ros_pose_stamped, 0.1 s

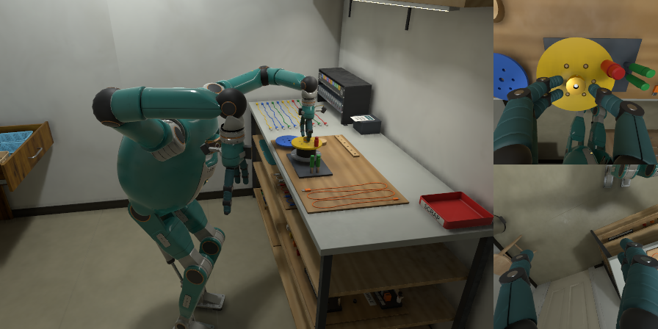R 367 -485 296, 0 0 -100, 0 100 0, 126, tips 0 -75 146, 12 74 147, -12 74 147. L 491 312 141, 1 0 -100, 32 -95 0, 37, tips 0 28 146, 12 -26 146, -12 -27 146. Base. Camera 592 -1274 785, -21 87 -45, 97 22 -2
right_pose: {position: {x: 0.3672, y: -0.4851, z: 0.2958}, orientation: {x: 0.000, y: 1.000, z: 0.000, w: 0.000}}
right_gripper: {position: 0.1261}
right_thumb: {thumb_x: 0.0000, thumb_y: -0.0749, thumb_z: 0.1456}
right_index: {index_x: 0.0115, index_y: 0.0736, index_z: 0.1467}
right_middle: {middle_x: -0.0115, middle_y: 0.0736, middle_z: 0.1467}
left_pose: {position: {x: 0.4912, y: 0.3121, z: 0.1411}, orientation: {x: -0.987, y: -0.162, z: -0.004, w: 0.000}}
left_gripper: {position: 0.0375}
left_thumb: {thumb_x: 0.0000, thumb_y: 0.0280, thumb_z: 0.1456}
left_index: {index_x: 0.0115, index_y: -0.0265, index_z: 0.1465}
left_middle: {middle_x: -0.0115, middle_y: -0.0268, middle_z: 0.1464}
base: {forward: 0.0000, left: 0.0000, turn_left: 0.000}

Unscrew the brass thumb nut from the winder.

right_pose: {position: {x: 0.3672, y: -0.4850, z: 0.2959}, orientation: {x: 0.000, y: 1.000, z: 0.000, w: 0.000}}
left_pose: {position: {x: 0.4912, y: 0.3121, z: 0.1411}, orientation: {x: -0.997, y: 0.082, z: -0.003, w: -0.001}}
left_gripper: {position: 0.0377}
left_thumb: {thumb_x: 0.0000, thumb_y: 0.0279, thumb_z: 0.1456}
left_index: {index_x: 0.0115, index_y: -0.0264, index_z: 0.1464}
left_middle: {middle_x: -0.0115, middle_y: -0.0269, middle_z: 0.1464}
base: {forward: 0.0000, left: 0.0002, turn_left: 0.000}
